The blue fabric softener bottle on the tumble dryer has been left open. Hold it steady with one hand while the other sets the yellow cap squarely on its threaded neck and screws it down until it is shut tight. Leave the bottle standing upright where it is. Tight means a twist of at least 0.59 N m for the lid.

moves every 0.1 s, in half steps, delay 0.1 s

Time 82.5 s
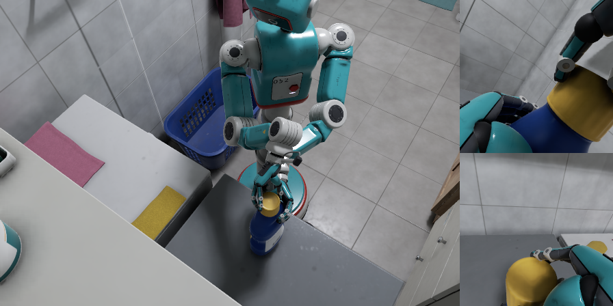C559 R514704340525570433406500466043t503511581i520565583m507563584r493529537l486528533e497716399 L515719338439503421421501561048t511507581i514450583m504449586r492446581l482443572e559721413

Rt517537483i491481501m496476494
hold
R499506503500508500500
R498506501500502500500
R498504501500476500500e475508502
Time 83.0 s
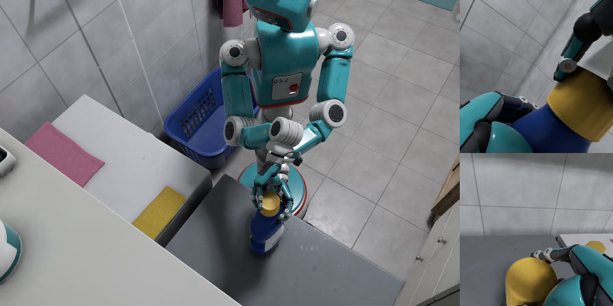C559 R514704340524570433406500466043t504511581i519565583m507563584r493529537l486528533e497716399 L515719338439503421421501561048t511507581i514450583m501449586r492447581l482443572e559721413

R496502500500456500500 Lt498476501i500510498m502515495r500506499l499502500
R497502502500468500500 Lt499493501i500503500m501505499r500502500l500501500
Rt514538481i493481501m497478494 Lt500502500i500499500m500499500r500499500
Lt500504499i500497499m499497499r500497500l500495499
Lt499504499i500494500m499494499r500494500
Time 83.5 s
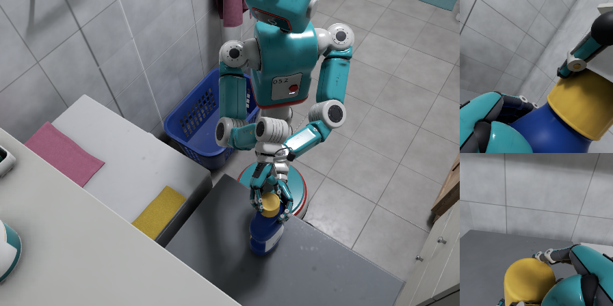C559 R513704340539570440417499445044t509510582i516565583m503562583r493529537l486528533e491718399 L515719338440503420420501560053t512511580i514448583m502447586r492445581l483442572e558721413

Ri495482501m500480495 Lt499508495i500478497m499473493r500484498l499489495
R501504502 Lt499515488i500469490m500468488r500474492l497479485
Lt499515484i500472487m501472486r500475489l496477479
Lt498507491m501487489l498483481
Lt498501498m501496495l499492486
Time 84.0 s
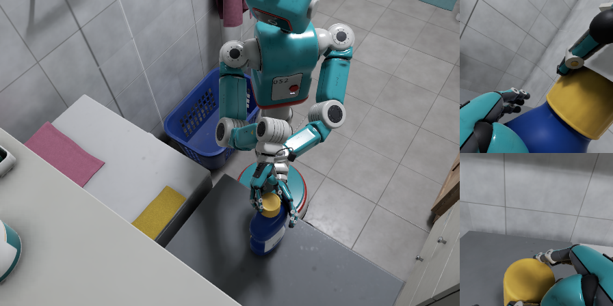C559 R513704340538570440416498445044t511509582i515565583m502561583r493529537l486528533e491718399 L515719338441503420420500559063t512525570i514416573m502414574r492417573l479417554e558721413

Lr500496496l500498496
Rt507540481i498484502m500483497 Ll501502504
L504496507l501503506
L509496513
L517494523e527504497
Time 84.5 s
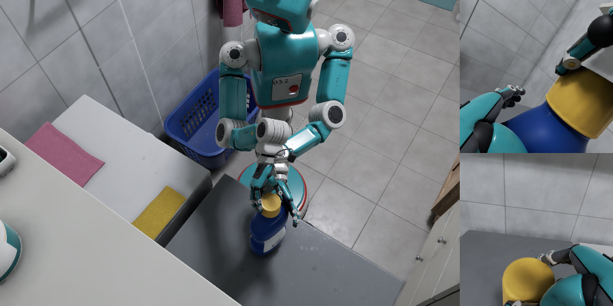C559 R513704339538571440416499445044t513508582i512564584m503560583r493529537l486528533e491718399 L515719338441504419419500559063t510525569i514412570m503412571r492412568l479416552e558721413

Rt506540481i500486502 L529490538e552504495
R502498503 L538484552e560514502
R502490503 L537482550e549522509
R500480504t505539481m500481496 L531478542
R492474505 L521480529
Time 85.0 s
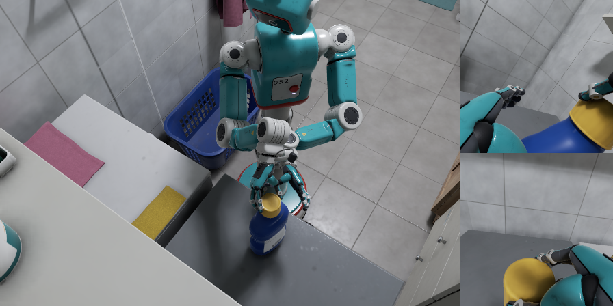C559 R513704339538571440416499446044t511509582i512565583m502561583r493529537l486528533e491717399 L522716348441504419419500559063t510525569i514412570m503412571r492411568l479416553e570724414

R484470508 L513486520
R469476508t505537483i500484502 L506492513
R452480510500502500500
R433488510t502537483i501484502
R420494509500502500500
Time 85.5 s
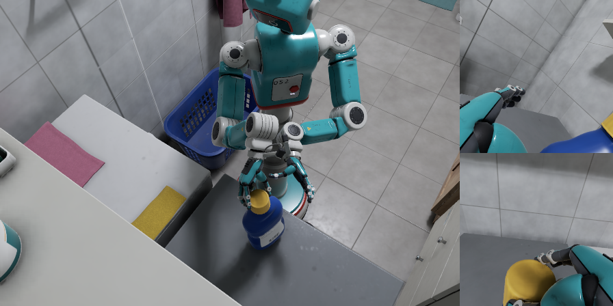C559 R505699340538571440416500446043t511510582i512565583m500561583r493529537l486528533e488715399 L524713351441503419419500559063t510525569i514412570m503412571r492411568l479416553e574725415

R416496509500502500500
R417494511500502500500
R417494511500502500500
R418494510m503479495e452498519
R418494510500502500500
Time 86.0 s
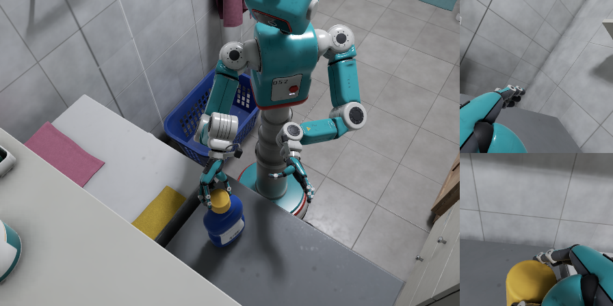C559 R482699341537571440415500448043t508510582i514564584m500562583r493529537l486528533e476717402 L524713351441503419419500559063t510525569i514412570m503412571r492411568l479416553e574725415

R418496510500504500500
R423498509
R430498509
R443498508500502500500
R458498508
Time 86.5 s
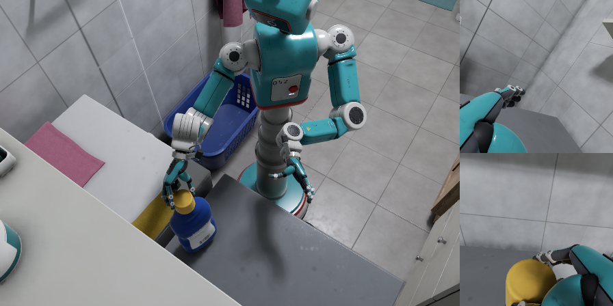C559 R462699342536571439414500449043t507510582i515564584m502562583r493529537l486528533e465716407 L524713351441503419419500559063t510525569i514412570m503412571r492411568l479416553e574725415

R474500507
R485502507i498486501m502478495
R494500506
hold
hold
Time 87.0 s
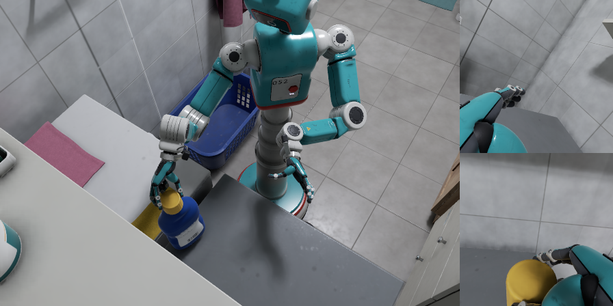C559 R456701342536571439414500450043t507510582i514564584m502563583r493529537l486528533e463716409 L524713351441503419419500559063t510525569i514412570m503412571r492411568l479416553e574725415

hold
hold
R500494504
hold
hold
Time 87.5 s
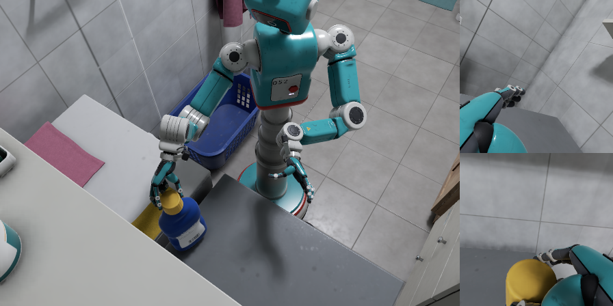C559 R456701342536571439414501450043t508510582i514564583m502563583r493529537l486528533e463716409 L524713351441503419419500559063t510525569i514412570m503412571r492411568l479416553e574725415

R503492505
hold
hold
Rt509537482
hold
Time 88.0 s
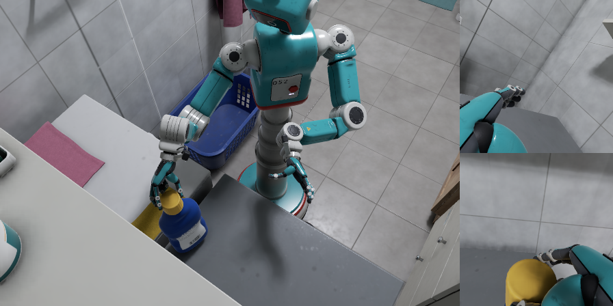C559 R456700342536571439414500450043t508510582i514564583m502563583r493529537l486528533e463716409 L524713351441503419419500559063t510525569i514412570m503412571r492411568l479416553e574725415

hold
Rt506536483
hold
hold
hold
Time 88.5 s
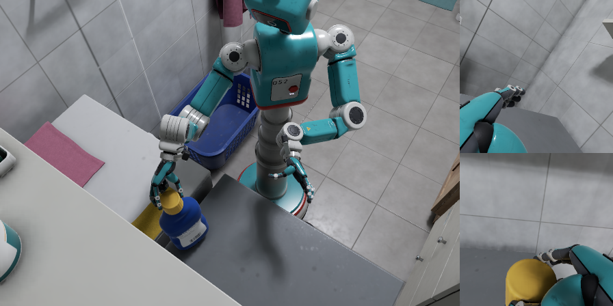C559 R456700342536571439414500450043t509511582i514564583m502563583r493529537l486528533e463716409 L524713351441503419419500559063t510525569i514412570m503412571r492411568l479416553e574725415

hold
hold
hold
hold
hold
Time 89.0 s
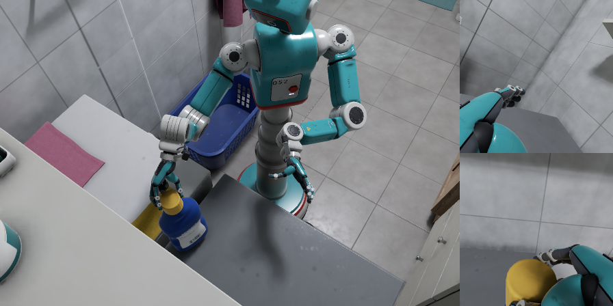C559 R456700342536571439414500450043t509511582i514564583m502563583r493529537l486528533e463716409 L524713351441503419419500559063t510525569i514412570m503412571r492411568l479416553e574725415

hold
hold
R502498503498492501500
R500500500498482501500
R497502499500474500500
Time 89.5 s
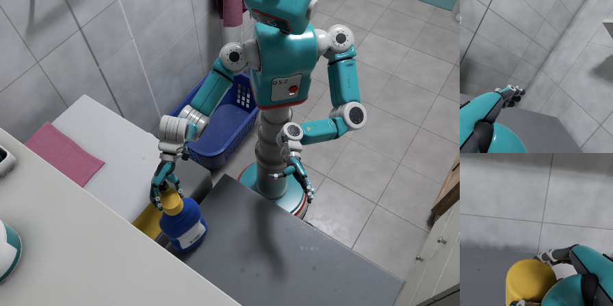C559 R456701341538571440416500446043t509511582i514564583m502563583r493529537l486528533e463716409 L524713351441503419419500559063t510525569i514412570m503412571r492411568l479416553e574725415

R497504499500472500500
R500504500500476500500
R501504502500480500500
R500502504
R502502506
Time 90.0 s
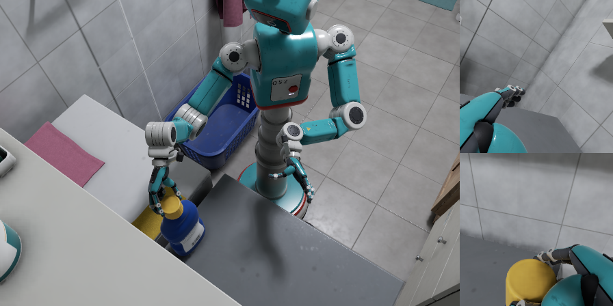C559 R455703340550571450429500430043t509511582i514564583m502563583r493529537l486528533e461715409 L524713351441503419419500559063t510525569i514412570m503412571r492411568l479416553e574725415

hold
hold
hold
R501502502t502520495i499493501m501488499
Rt499500500i499500500m499500500
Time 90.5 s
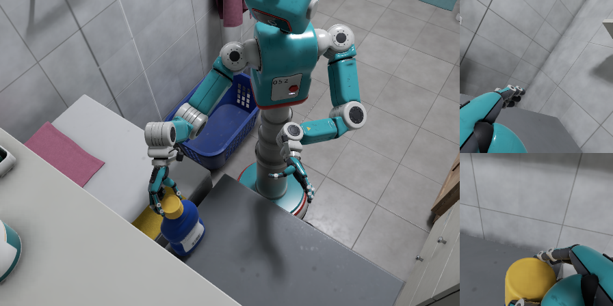C559 R455704340550571450429500430043t510511582i515565583m503563583r493529537l486528533e461715410 L524713351441503419419500559063t510525569i514412570m503412571r492411568l479416553e574725415

Rt500498500i499502500m500502500
Rt500497499m500504500
Rt500488498i500502499m500507500r500500501l500500501
Rt500480496i501502499m501505500r500498504l501498502
Rt501482496r500499503l500499503
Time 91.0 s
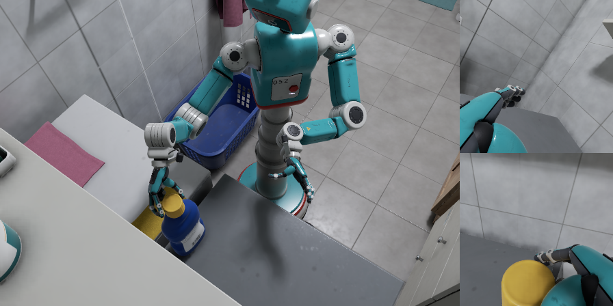C559 R455704340550571450429500430058t510499581i514567583m503568583r493529537l485528534e461715410 L524713351441503419419500559063t510525569i514412570m503412571r492411568l479416553e574725415

R503498505t501491498i501503499r500499504l500499504
Rt500501501r500499503
Rt500505503l501499503
Rr500500501
Rr500500501
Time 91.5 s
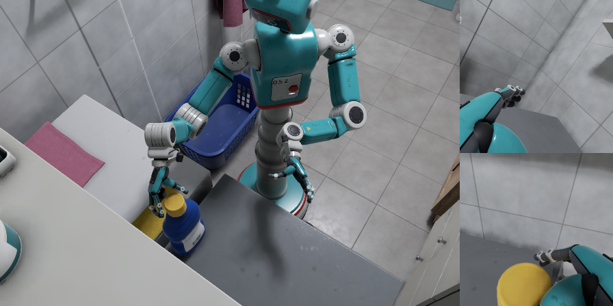C559 R455704340550571450429500430064t510490580i515567583m504569583r493526543l486526539e461715410 L524713351441503419419500559063t510525569i514412570m503412571r492411568l479416553e574725415

R500494504t500502501
R500486507
R496470512
R490454518
R483446525
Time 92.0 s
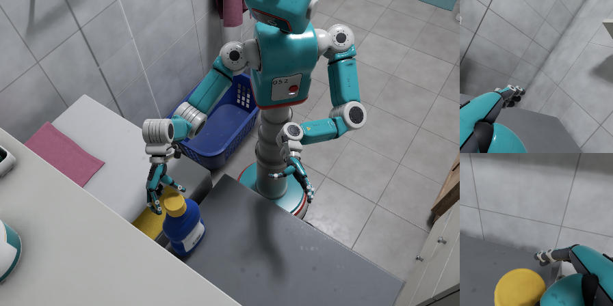C559 R454700341550571450429500430064t510492581i515568583m504569583r493526543l486525539e461714409 L524713351441503419419500559063t510525569i514412570m503412571r492411568l479416553e574725415

R476446530
R474454533
R474462533
R480472527
R487482520
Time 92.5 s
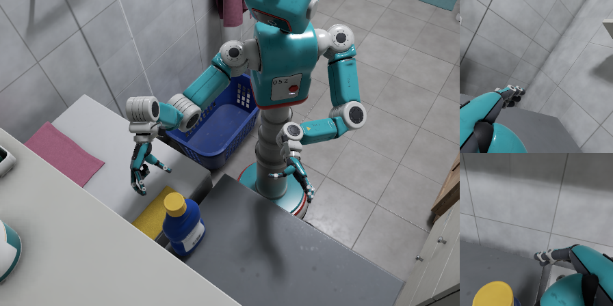C559 R447688348550571450429500430064t510492581i515568583m504569583r493526543l486525539e457705410 L524713351441503419419500559063t510525569i514412570m503412571r492411568l479416553e574725415

R494490513
hold
hold
hold
hold
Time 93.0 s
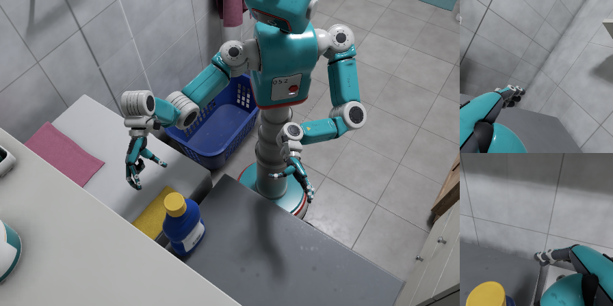C559 R446687350550571450429500430064t510492581i515568583m504569583r493526543l486525539e456704411 L524713351441503419419500559063t510525569i514412570m503412571r492411568l479416553e574725415

hold
hold
hold
hold
hold
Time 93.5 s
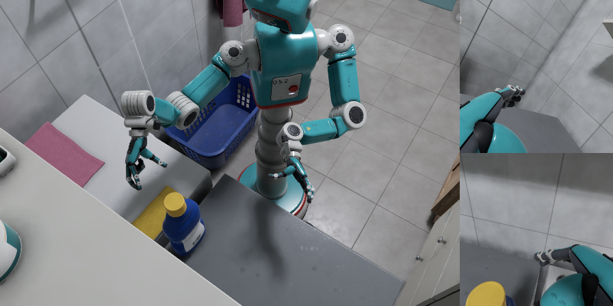C559 R446687350550571450429500430064t510492581i515568583m504569583r493526543l486525539e456704411 L524713351441503419419500559063t510525569i514412570m503412571r492411568l479416553e574725415

done
